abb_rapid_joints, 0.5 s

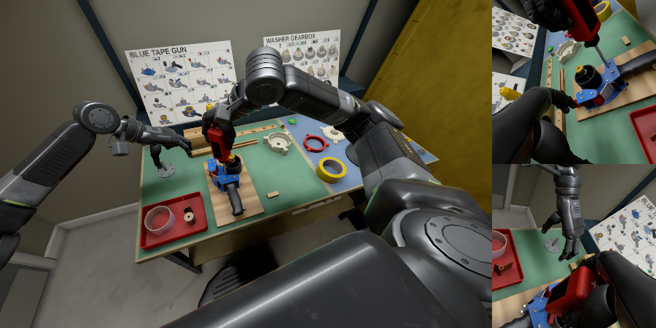R joints 75 44 -57 124 71 -84 38, 406 -91 249, -2 4 -100, 80 60 1, 35, tips 10 21 124, 22 70 125, 6 72 126, -11 44 56, -22 42 51. L joints 69 31 -62 90 88 -73 -27, 488 52 156, 0 0 -100, -19 98 0, 84, tips 15 3 125, 24 -97 126, 6 -97 125, -10 -40 66, -21 -39 60. Torso joints 351. Base. Head -22 51. Camera 68 -29 577, 58 -24 -78, -38 -93 0
T_ROB_R: MoveAbsJ [74.8,43.6,-56.6,123.9,71.1,-83.9,37.8], vmax, fine, tool0;
T_ROB_R: g_MoveTo 35.0;
T_ROB_R: Set_thumb [10.3,20.8,124.0];
T_ROB_R: Set_index [22.4,69.6,125.3];
T_ROB_R: Set_middle [5.8,71.8,125.5];
T_ROB_R: Set_ring [-10.5,43.7,55.5];
T_ROB_R: Set_little [-22.0,41.8,50.6];
T_ROB_L: MoveAbsJ [68.9,30.9,-61.5,90.1,87.6,-73.0,-27.4], vmax, fine, tool0;
T_ROB_L: g_MoveTo 84.2;
T_ROB_L: Set_thumb [14.6,2.7,124.7];
T_ROB_L: Set_index [23.6,-96.5,125.5];
T_ROB_L: Set_middle [6.5,-96.5,125.2];
T_ROB_L: Set_ring [-9.7,-40.1,66.2];
T_ROB_L: Set_little [-21.4,-39.1,60.1];
Set_torso [351.2];
Set_base [0.0,0.0,0.0];
Set_head [-22.2,50.7];

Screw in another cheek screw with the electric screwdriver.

T_ROB_R: MoveAbsJ [74.8,42.5,-57.0,124.6,70.3,-84.4,39.3], vmax, fine, tool0;
T_ROB_R: g_MoveTo 20.0;
T_ROB_R: Set_thumb [21.3,70.8,100.0];
T_ROB_R: Set_index [20.4,42.6,114.3];
T_ROB_R: Set_middle [5.1,45.1,113.5];
T_ROB_R: Set_ring [-10.1,42.9,55.5];
T_ROB_R: Set_little [-21.4,41.9,50.6];
T_ROB_L: g_MoveTo 84.5;
T_ROB_L: Set_thumb [14.5,2.9,124.6];
T_ROB_L: Set_index [23.5,-96.5,125.6];
T_ROB_L: Set_middle [6.5,-96.6,125.2];
T_ROB_L: Set_ring [-10.6,-40.2,65.7];
T_ROB_L: Set_little [-21.2,-39.2,60.2];
Set_base [-0.1,-0.2,0.0];
